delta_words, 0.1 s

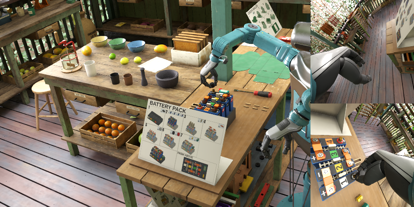R 182 960 1738, 23 97 -1, -97 23 6, 14, tips 15 30 124, 22 57 125, 4 62 125. L 312 841 996, 0 100 0, 99 0 13, 43, tips 15 -18 125, 21 -76 126, 5 -76 126. Base. Camera 2036, -6 51 86, 99 12 0

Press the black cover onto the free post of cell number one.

R down 13 tipnear 1 tipleft 1 close 14t502514496i499492497m500494498 L right 0 close 1t500500500i500500500 B500500500
